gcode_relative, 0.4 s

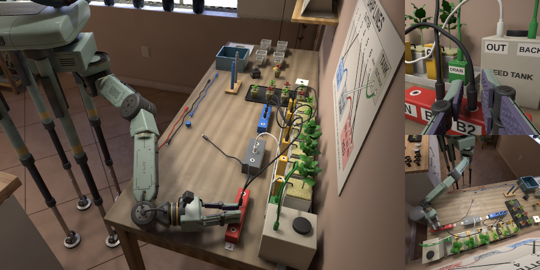R 718 -633 59, 100 -1 -2, -1 -100 1, 21. Base. Camera 610 -1104 724, 4 78 -63, 100 -6 -1

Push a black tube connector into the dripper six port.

G91 G1 X-16.5 Y2.7 Z5.5 A-0.2 B0.4 C0.0 S20.7
